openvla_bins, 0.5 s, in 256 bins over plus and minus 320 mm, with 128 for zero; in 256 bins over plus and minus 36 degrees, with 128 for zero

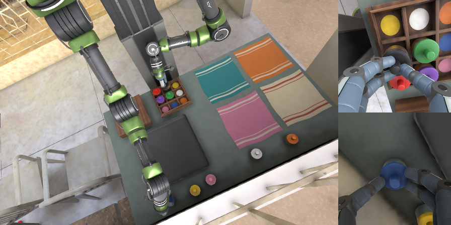R -6 435 957, 21 37 90, 13 -93 35, 30, tips 0 -24 145, 12 23 146, -12 23 147. L -32 -180 1174, 20 38 90, 12 91 -40, 4, tips 0 15 145, 12 -8 146, -12 -5 146. Base. Camera 1081, -20 -38 -90

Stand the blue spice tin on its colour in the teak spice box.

128 128 128 128 128 128 32 128 131 128 128 125 128 128 124 128 128 129 130 129 129 127 0 128 128 128 128 128 128 128 128 128 128 128 128
